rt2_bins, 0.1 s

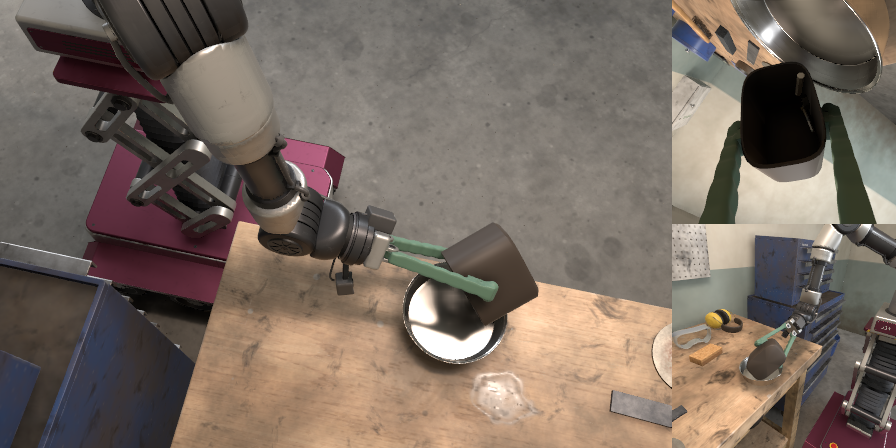R 611 -328 111, 95 3 -30, -24 66 -71, 80. Camera 484 -634 932, -8 38 -92, 98 21 0

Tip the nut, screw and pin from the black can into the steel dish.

0 126 127 128 134 121 126 66
